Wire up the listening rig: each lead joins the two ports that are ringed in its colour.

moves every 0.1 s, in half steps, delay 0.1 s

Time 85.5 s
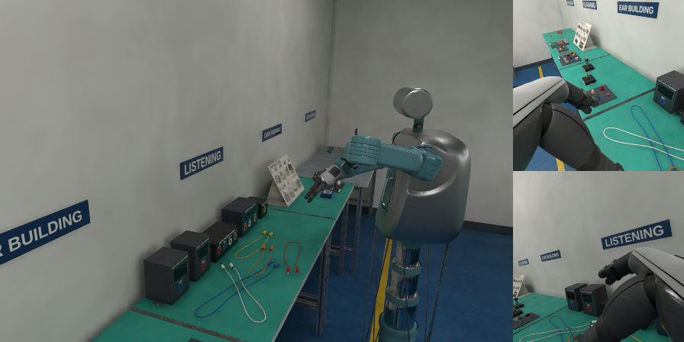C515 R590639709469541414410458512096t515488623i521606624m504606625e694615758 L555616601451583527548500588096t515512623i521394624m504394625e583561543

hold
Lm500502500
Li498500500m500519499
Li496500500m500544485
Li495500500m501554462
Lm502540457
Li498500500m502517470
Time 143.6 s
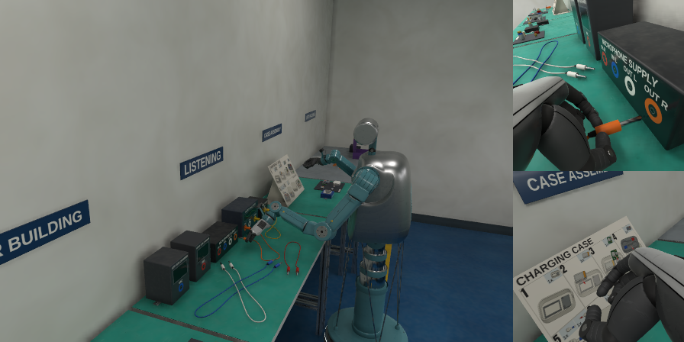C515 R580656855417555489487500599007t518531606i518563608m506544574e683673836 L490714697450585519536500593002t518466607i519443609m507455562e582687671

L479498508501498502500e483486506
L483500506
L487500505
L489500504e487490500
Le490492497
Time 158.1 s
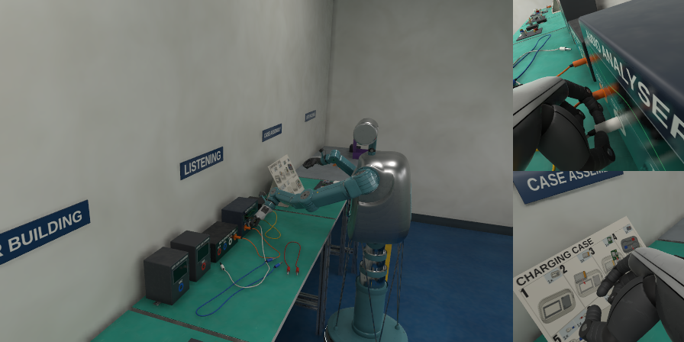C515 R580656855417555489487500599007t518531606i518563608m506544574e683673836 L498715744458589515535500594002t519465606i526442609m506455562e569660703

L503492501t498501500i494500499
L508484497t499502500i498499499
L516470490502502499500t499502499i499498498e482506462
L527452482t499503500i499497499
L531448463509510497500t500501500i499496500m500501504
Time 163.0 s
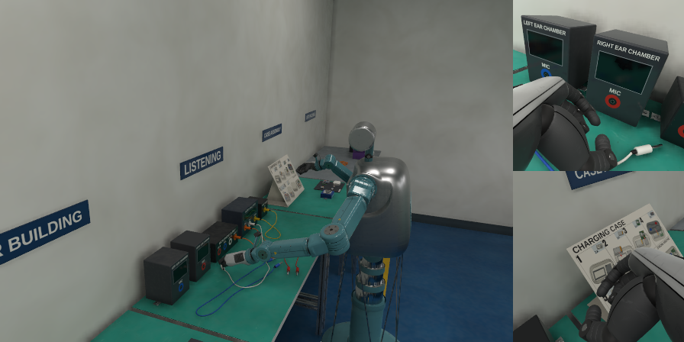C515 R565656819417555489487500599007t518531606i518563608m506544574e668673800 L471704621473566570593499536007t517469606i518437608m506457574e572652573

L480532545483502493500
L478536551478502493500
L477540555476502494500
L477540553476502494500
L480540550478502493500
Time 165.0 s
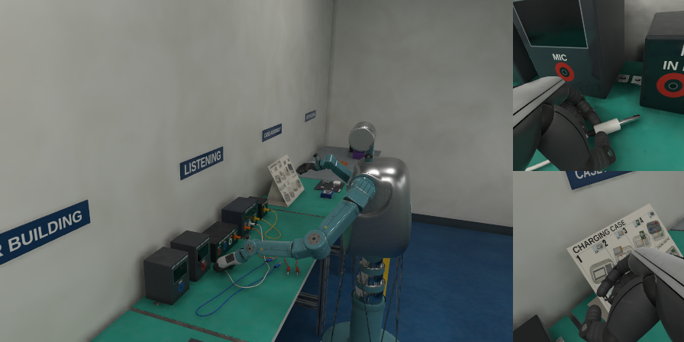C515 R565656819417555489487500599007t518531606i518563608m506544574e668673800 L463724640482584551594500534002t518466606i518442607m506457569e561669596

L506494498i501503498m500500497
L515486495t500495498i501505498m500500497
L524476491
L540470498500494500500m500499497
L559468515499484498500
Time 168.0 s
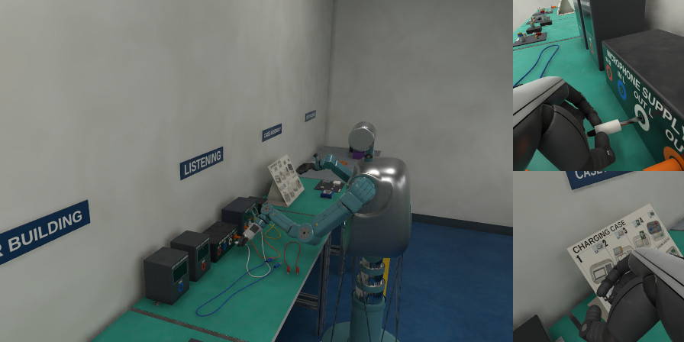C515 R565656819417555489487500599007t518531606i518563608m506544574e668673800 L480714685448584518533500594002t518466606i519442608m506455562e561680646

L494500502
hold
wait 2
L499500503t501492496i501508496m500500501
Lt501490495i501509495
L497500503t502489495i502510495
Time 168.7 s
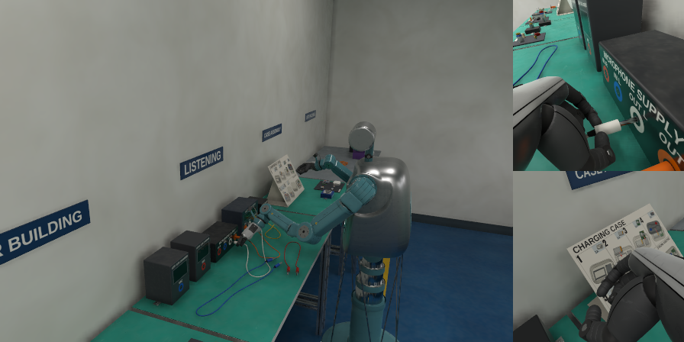C515 R565656819417555489487500599007t518531606i518563608m506544574e668673800 L479714685449584518533500594002t518466606i518442608m506455563e561679647

L492500503
L489500504m500500499
L485498505
L482498509t502487493i502512493
L476500511t503485492i503514492
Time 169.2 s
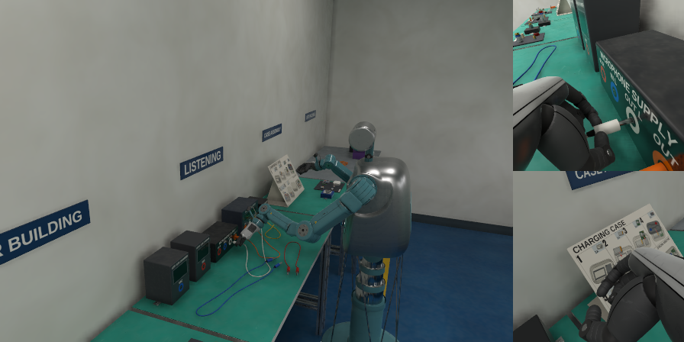C515 R565656819417554489487500599007t518531606i518563608m506544574e668673800 L478714686449584518533500595002t517465606i519442608m506455563e560678648

L476500511t503483490i503516490
L472498512t504481489i504518489
L469498513t504480488i504520487
L467498514t506479488i505521486
L478498510
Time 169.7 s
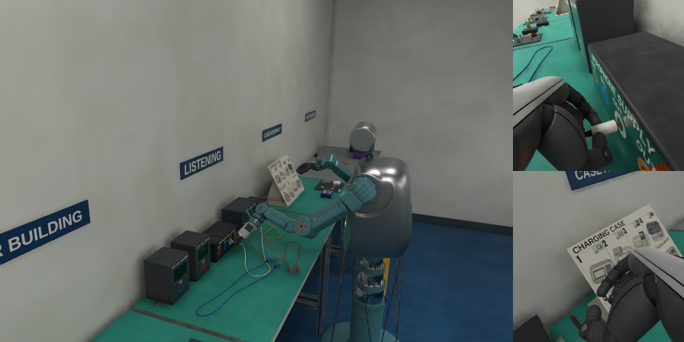C515 R565656819417554489487500599007t518531606i518563608m506544574e668673800 L473714687449584517533500595001t515464605i518442608m506455562e558675652

Lt506479488
hold
hold
hold
L494498502t505482490i504518488
L506498498t505484492i503516490
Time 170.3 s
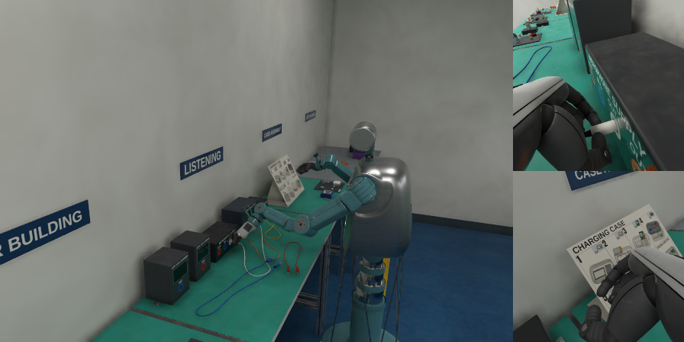C515 R565656819417554489487500599007t518531606i518563608m506544574e668673800 L473714688449584517532500595001t514464605i518442608m506455562e557674653

L508500497t505486493i503515491
Lt504487493i503514492
L504500499500500500500t503489494i502512493
L502500499
Lt502490495i501511494
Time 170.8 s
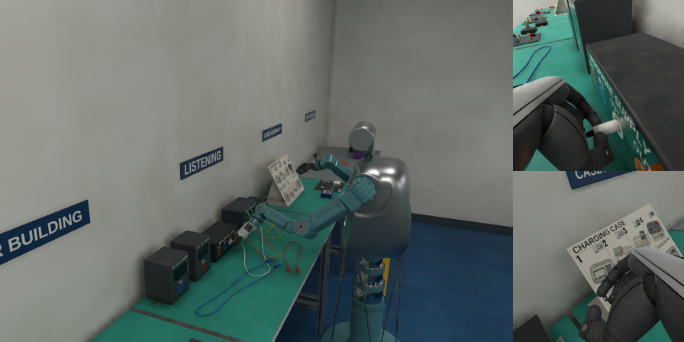C515 R565656819417555489487500599007t518531606i518563608m506544574e668673800 L474714687448584518533500595002t518465606i523442609m506455562e558676651

Lt500488494i495512492
hold
Lt501494497i500506497
L504498499t502501500i506500500
L506492498t502502500i506499501e497500491
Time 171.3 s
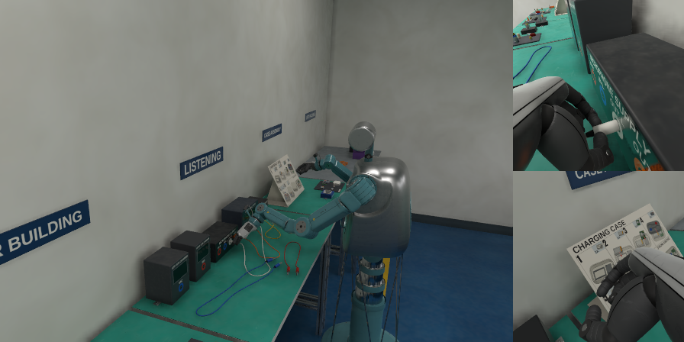C515 R565656819417555489487500599007t518531606i518563608m506544574e668673800 L473714687448584518533500594002t516465606i519442609m506455562e558676651

L508482497t501502500i504498500
L517464489502502499500t501503500i502498500
L535448479504506499500t500503500i499495499m500501504
L546442462508520497500t500501500i496496499m500501506
L547450447515538495500i495498499m500500506
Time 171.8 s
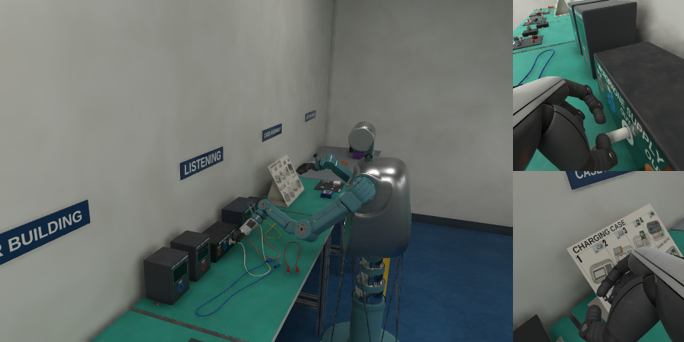C515 R565656819417555489487500599007t518531606i518563608m506544574e668673800 L479705685449583522536498593008t518469606i524438609m506455565e560680641

L542462434523554494500m500500506e528526354
L538466429527564492500i497501500m500500505e534508341
L538472429525568493500m500501504e541492343
L539480431520570497500m500501503e546476350
L539490431516570498500e550458356
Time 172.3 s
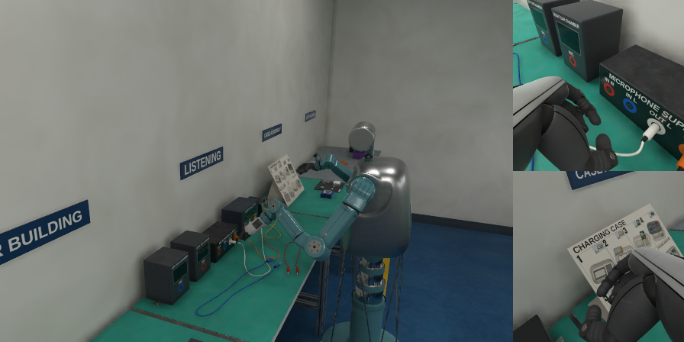C515 R565656819417554489487500599007t518531606i518563608m506544574e668673800 L490696671471579555572481566007t518469606i518437608m506456573e567682610

L539496431515572501500
L539500431513572502500
L539502431512572504500
L535512432513570508500e530452440
L533532433517568511500e527488473
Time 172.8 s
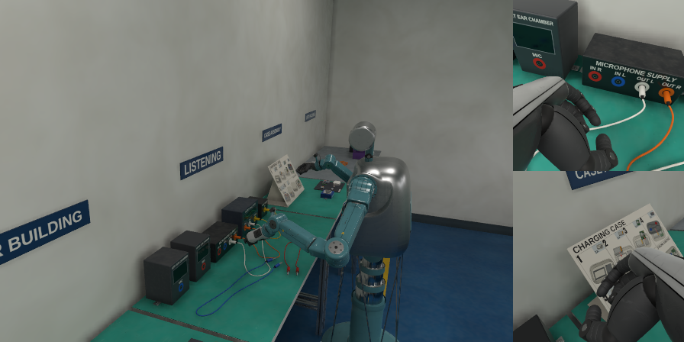C515 R565656819417554489487500599007t518531606i518563608m506544574e668673800 L503695652516570569597477500007t518469606i518437608m506457574e580666576

L534550435518566515500e520520503
L535558438520566520500
L534556447518560521500
L528544460514548516500
L518528474510532509500
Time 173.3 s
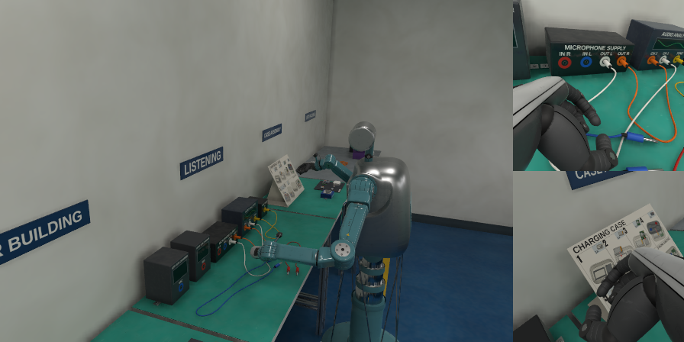C515 R565656819417555489487500599007t518531606i518563608m506544574e668673800 L513708636543564563584496446007t518469606i518437608m506457574e581672581

L509514488504516505500
hold
hold
hold
L509508514492500507500
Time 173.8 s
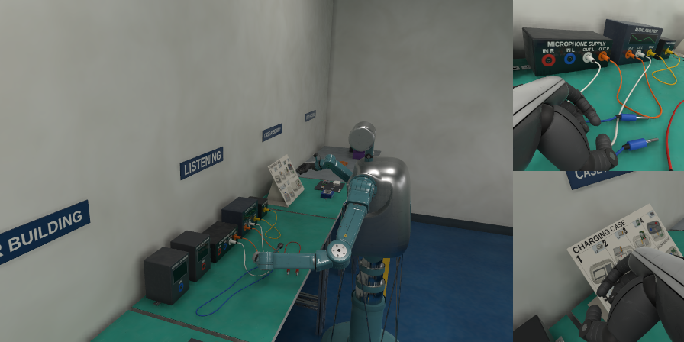C515 R565656819417555489487500599007t518531606i518563608m506544574e668673800 L515710634548564560578500438007t518469606i518437608m506457574e580672582

L520516527483502512500
L530522536476502517500
L534526541475502520500
L534530541477502519500
L527530535483500517500
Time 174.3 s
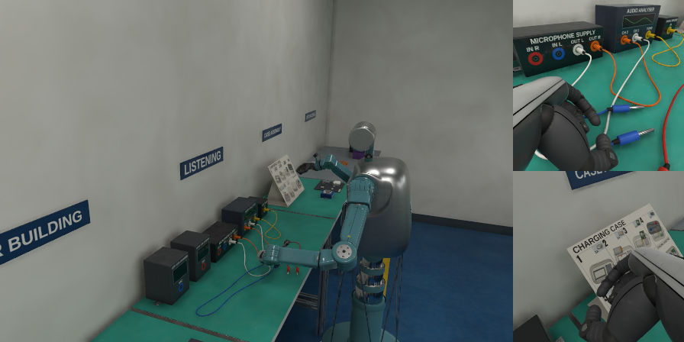C515 R565656819417555489487500599007t518531606i518563608m506544574e668673800 L520715640541577549577499437007t518469606i518437608m506457574e586672579

L519528523491500510500
L512526515
L505522507
L501516502t500497500i500503499
Lt499495500i500505499
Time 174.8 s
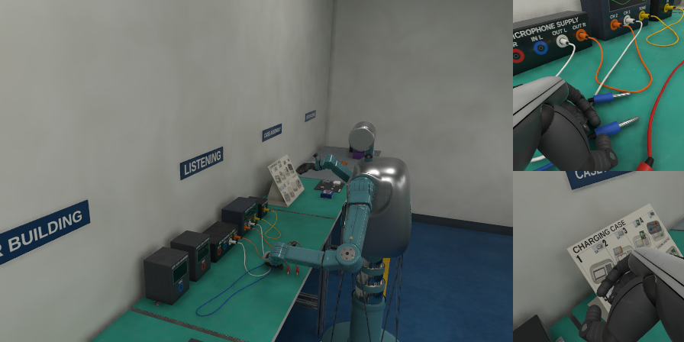C515 R565656819417555489487500599007t518531606i518563608m506544574e668673800 L524723646535584542577500436007t518469606i518437608m506457574e589675579

L500504500i500505500
Lt500501500i500500501
Lt500497498i501504498m500500499
L500502500t501492495i502508495m500500497
Lt501489494i502511494
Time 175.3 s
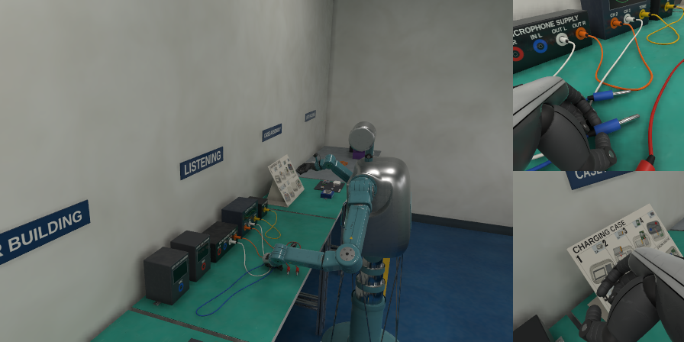C515 R565656819417555489487500599007t518531606i518563608m506544574e668673800 L524724646535584542577500436002t518466606i519441608m506457574e589675579

Lt501489495m500500497
Lt501493497i501508497m500500497
Lt500496498i500505498m500500497
L499496498t500496498i501505498m500500497
L500490500m500500497
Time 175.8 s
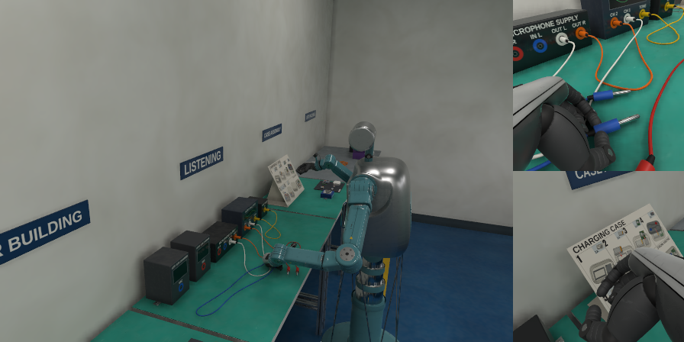C515 R565656819417555489487500599007t518531606i518563608m506544574e668673800 L524724646535584542577500436001t518466606i518442607m507457569e589675579

L498480501500496500500m500500497
L492468503500488500500
L482466509498474501500m500500497
L470474517498456501500
L463484522498444501500
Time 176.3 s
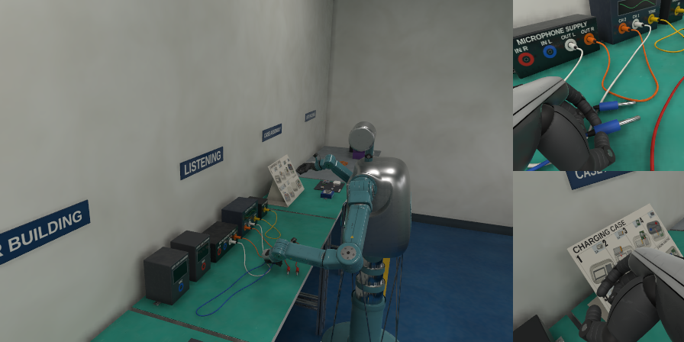C515 R565656819417555489487500599007t518531606i518563608m506544574e668673800 L521717647529584545585499447001t517466606i519442607m507457564e591673577

L459486523500438500500t501494497i501506497m500498499
L458488524500438500500t501493497i501507497
L458490524498438501500t501491496i501508496
L458494524498436501500i502509495e515574588
L456496526498436501500t502489495i502510495
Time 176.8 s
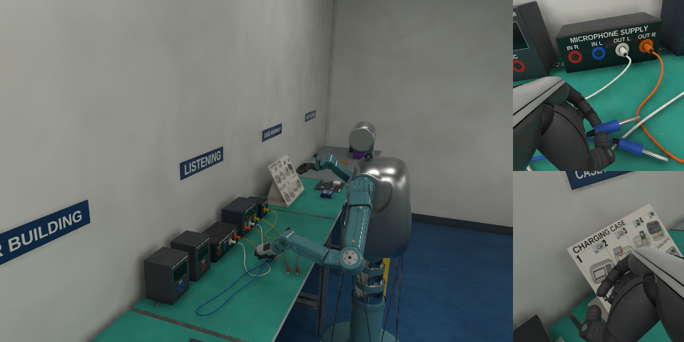C515 R565656819417555489487500599007t518531606i518563608m506544574e668673800 L510714653501585553600499499002t517465606i518442607m507455563e594685589

L456496526498436501500t502489494i502510494
L456496526498436501500t502488494i502511494
L458498526497436499500
L459500528497436499500e472520616
L458500530497436497500e452502592
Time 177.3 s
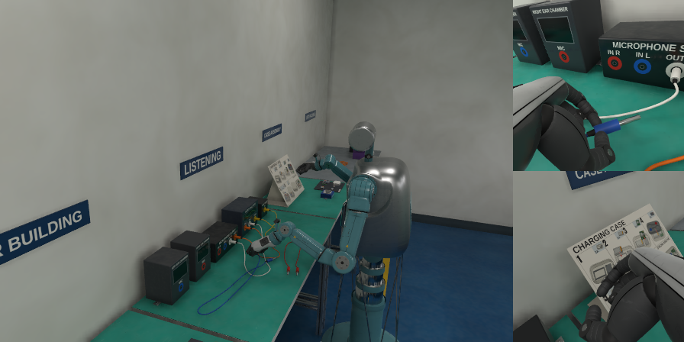C515 R565656819417555489487500599007t518531606i518563608m506544574e668673800 L497713660473585545585499553002t518465606i519442608m507455563e591696619

L456502531497438497500e432486569
L455502529497440499500e421474558
L455500529497442499500e422464560
L458500526498454501500e431462550
L464500519498474501500e447466530
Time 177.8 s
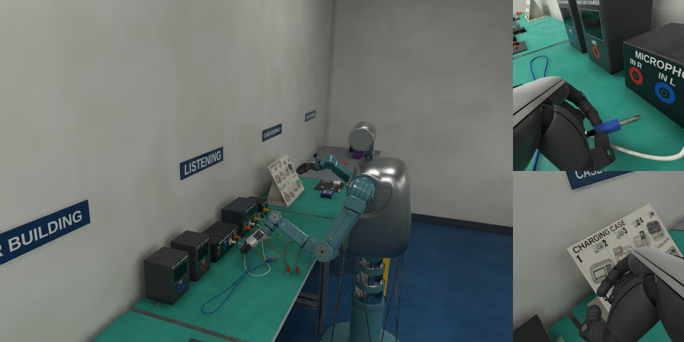C515 R565656819417555489487500599007t518531606i518563608m506544574e668673800 L485713666456587523546499589002t518465606i519442608m507455563e572690635

L478502510500490500500e467478510
L491500503t501491496i500508496
L498502501t501495498i500505498
hold
hold
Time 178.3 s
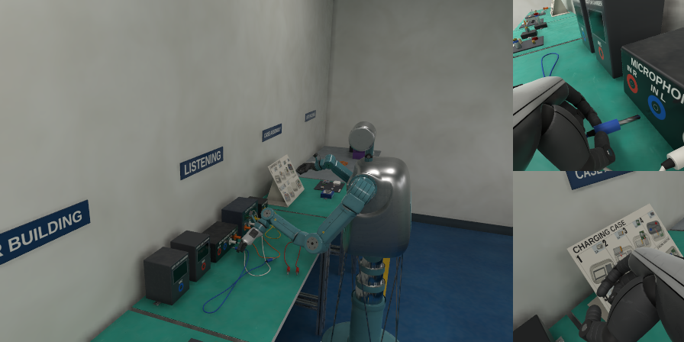C515 R565656819417555489487500599007t518531606i518563608m506544574e668673800 L481714668454586519538500592002t518465606i518442608m507455563e568687636

L492500503501496504500
L485502505502494506500e488492502
L480502509503494508500e482488502
L477502508502496506500e481486505
L479500507e484488510
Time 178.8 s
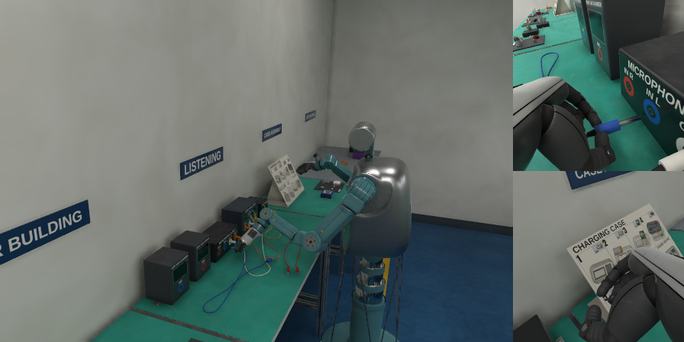C515 R565656819417555489487500599007t518531606i518563608m506544574e668673800 L478714670450584519535500594002t518465606i518442608m507455563e565685637

L483500506501498502500e487488511
L486500507
L489500506
L494500502
hold
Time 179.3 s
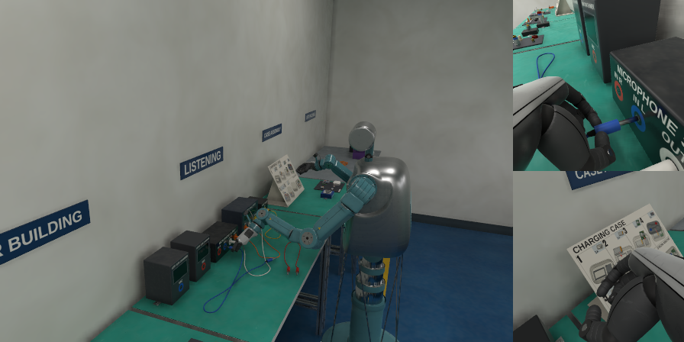C515 R565656819417555489487500599007t518531606i518563608m506544574e668673800 L474714671448584519534500594002t518465606i518442608m507455563e563682640

hold
L499500503t501493497i501506497
L497500503t502490495i502509495
L495500504i502510495
L495500504t502489495
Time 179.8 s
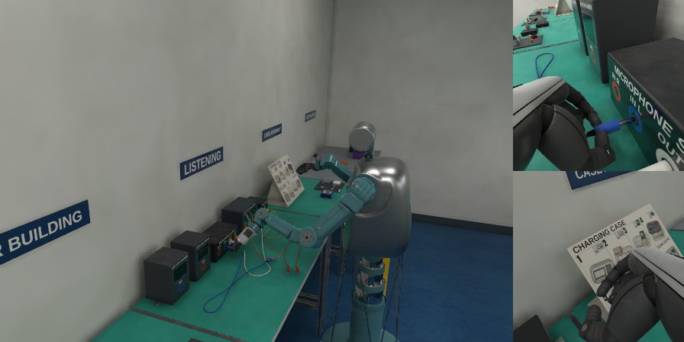C515 R565656819417555489487500599007t518531606i518563608m506544574e668673800 L473714671448584519534500594002t518465606i519442608m507455563e563682640

L491500505t501489495
L485500505
L481500507t502487494i502512493
L476498511t503485492i503514491
L476500511t503483490i503516490
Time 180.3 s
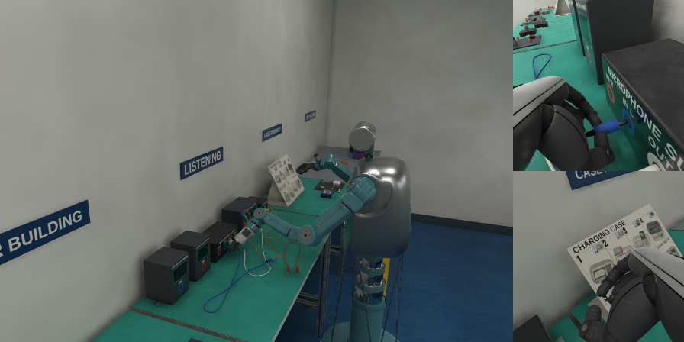C515 R565656819417554489487500599007t518531606i518563608m506544574e668673800 L470714672449584518534500594001t517465606i518442608m507455563e561680643

L472498512t504481489i504518489
L469498513t505479488i504519488
L467498514t506479487i505520486
L478498510
Lt506479488
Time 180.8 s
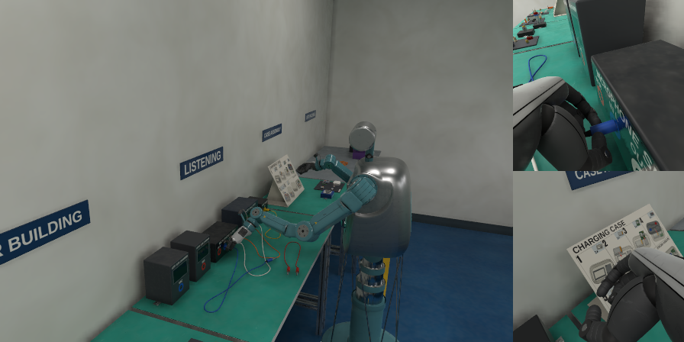C515 R565656819417554489487500599007t518531606i518563608m506544574e668673800 L467714674449584518533500594001t515464605i518442608m507455563e558677646

hold
hold
L494498502t505482490i504518489
L506498498t505484492i503516491
L508500497t505486493i503515492
Lt504487493i503514492
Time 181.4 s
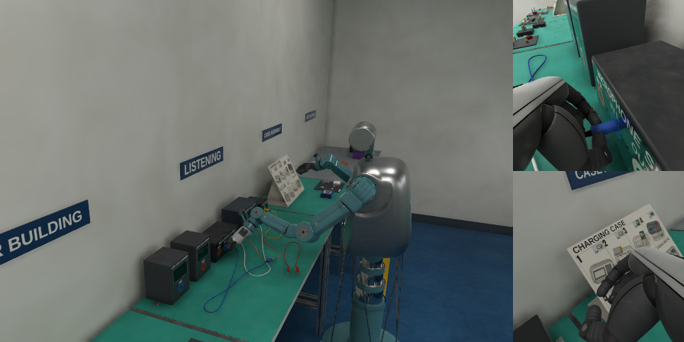C515 R565656819417555489487500599007t518531606i518563608m506544574e668673800 L467714674448583519534500594001t516464606i519442608m507455563e559679644

Lt502490495i501510494m500500499
Lt502493497i502508496
Lt502492496i502508495
L502500499t501496498i501505498
L502498499t499500500i499500500m500500501
L504492499t499501500i499499500
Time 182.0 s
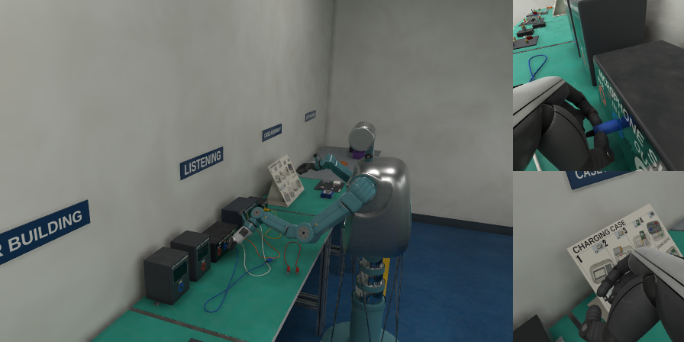C515 R565656819417555489487500599007t518531606i518563608m506544574e668673800 L468714674448584519534500594003t516466606i518441609m507455562e559678644

L508484497t500501500i500499500
L517468494500502500500t500502499i500498499
L534448488500506500500t500503500
L545442490503518501500t501502500i500497499m500501505e519524446
L552450496503536503500m500501506e525528427
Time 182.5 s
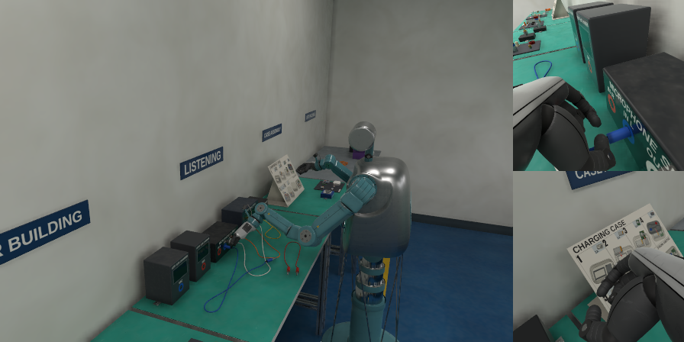C515 R565656819417555489487500599007t518531606i518563608m506544574e668673800 L474704672449583522539499592007t516469606i518438608m507455564e562682638

L551462507504554505500m500500506e531526414
L552468513505564507500m500500506e532518407
L548472516507568508500m500501505e528508407
L547478519508570505500e524498408
L545486520510570503500e519488410
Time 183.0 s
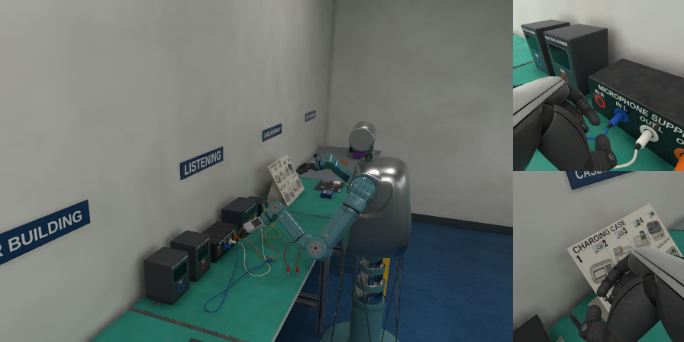C515 R565656819417555489487500599007t518531606i518563608m506544574e668673800 L488696677465579550582499557007t517469606i518437608m507457573e570686615

L545492520510568503500m500500501e516478414
L544500520510568503500
L542502521511570500500
L542502521511570500500
L542504521511570500500
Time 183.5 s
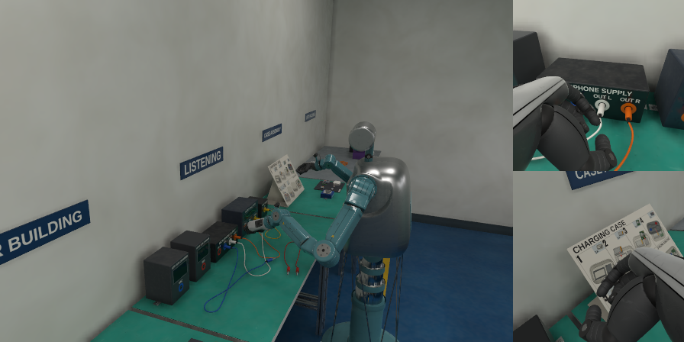C515 R565656819417555489487500599007t518531606i518563608m506544574e668673800 L501695683502574567600499499007t517469606i518437608m507457574e571678595

L540510522512568498500
L538520522511568496500
L538528522509568495500
L539530524509568495500
L536526523509560495500
